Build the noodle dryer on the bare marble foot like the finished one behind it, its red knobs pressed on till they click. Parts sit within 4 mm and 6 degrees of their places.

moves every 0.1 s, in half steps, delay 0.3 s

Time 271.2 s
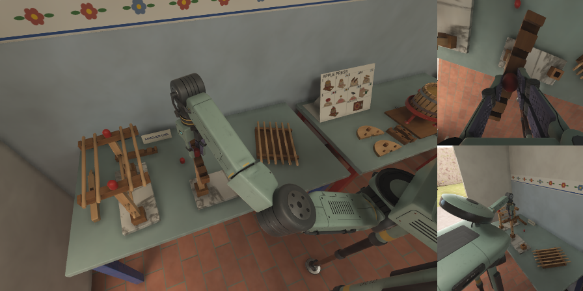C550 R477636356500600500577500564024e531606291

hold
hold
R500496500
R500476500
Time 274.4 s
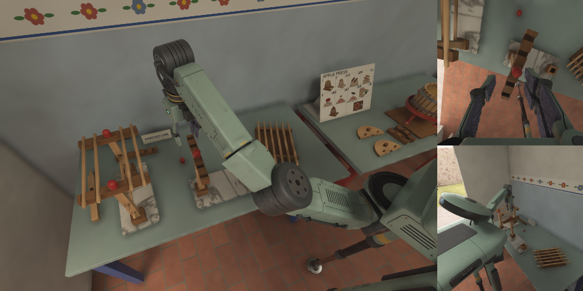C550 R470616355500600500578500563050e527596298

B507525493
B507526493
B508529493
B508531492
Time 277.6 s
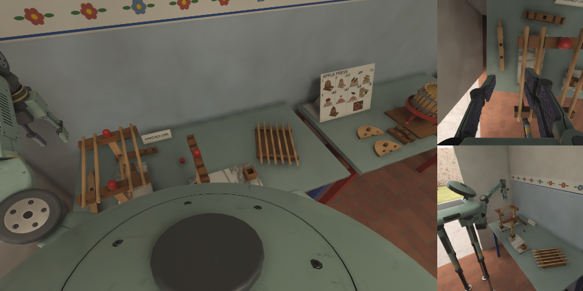C550 R364616353500600500591500542050e406596285

B511540490
B511539490
B510537490
B510535491
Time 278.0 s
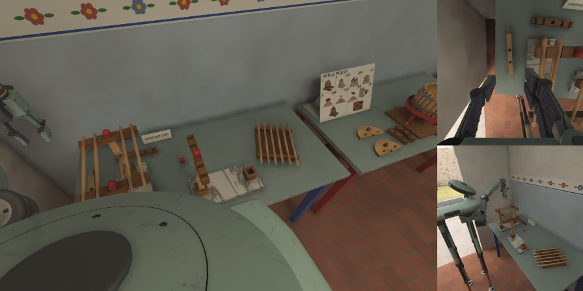C550 R350616355500600500592500539050e389596285

B510534491
R500500500 B509532491
B508532491
B508530493
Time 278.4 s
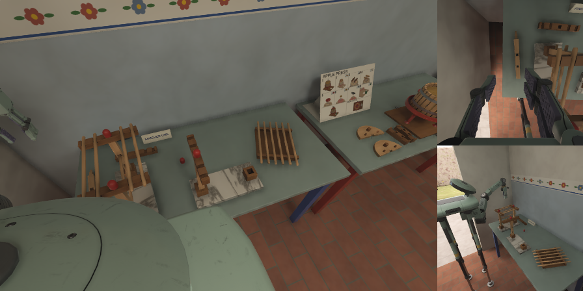C550 R338616357500600500593500536050e375596286

B508528493
B507526493
B506525493
B506522494
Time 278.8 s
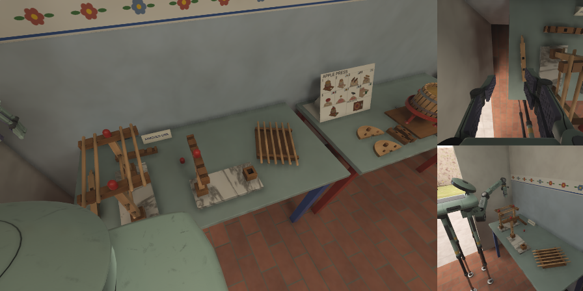C550 R328616358500600500594500534050e363596286

B506520495
B505518496
B504516496
B504514496
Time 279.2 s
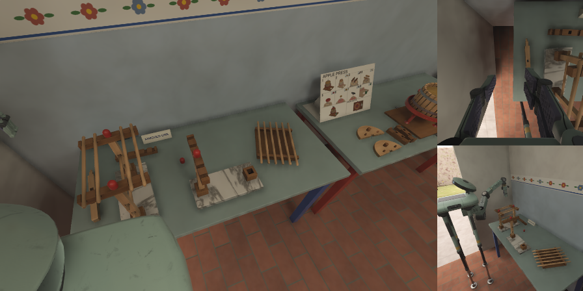C550 R321616360500600500595500532050e355596288

B503512497
B503510497
B502508498
B501505499
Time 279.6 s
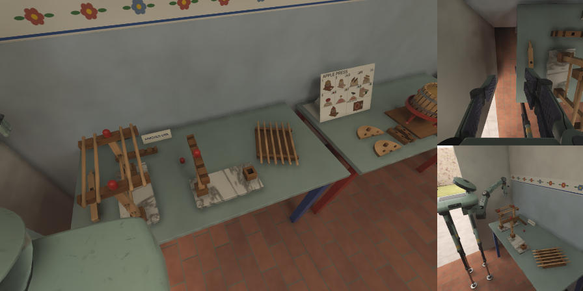C550 R316616361500600500595500531050e349596288

B501503499
hold
hold
hold
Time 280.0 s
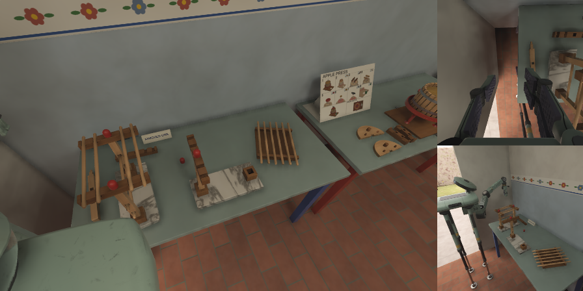C550 R314616362500600500595500531050e347596288

R523496506497500499500e508490498
R547502512495498498500e511482499
R562526515486494494500e512486510
R565554516477490491500e509494522
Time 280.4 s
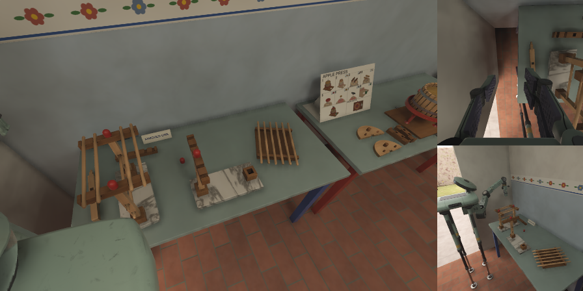C550 R316615362500600499595500531050e347595288

R558576517477490490500e500510522
R549584513480492492500
R542590507483494493500
R536594508486496491500
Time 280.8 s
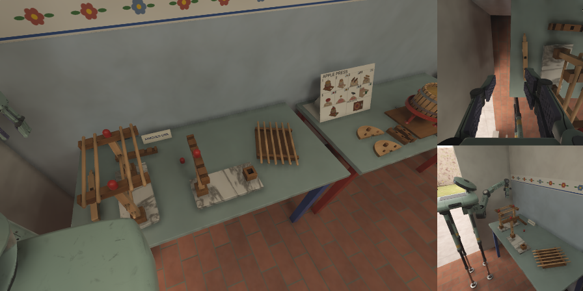C550 R329626366505599486593500536050e349594292

R530594509489496492500
R527598508490496494500
R523596506491496496500
R520596503491496496500
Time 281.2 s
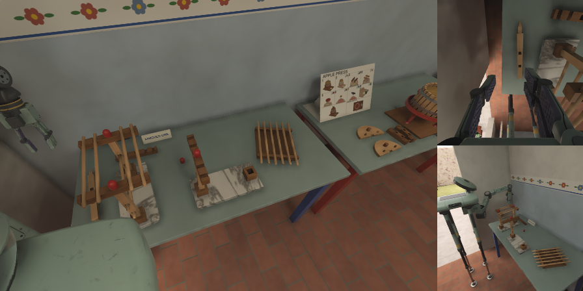C550 R337646367511596475592500540050e345602295

R518598504491496496500
R515596503491496496500
R515598503493496495500
R513596502494496497500
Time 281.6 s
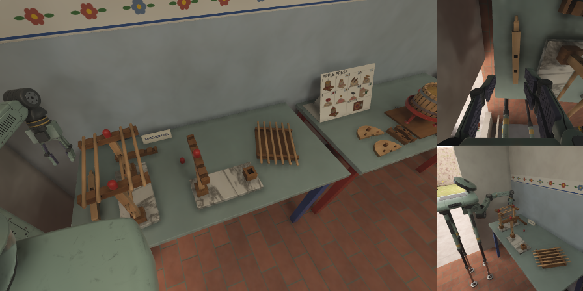C550 R342667368515594468591500543050e342612298

R511590503495498498500
R508576503496498497500
R505544502
R500514500500500500500
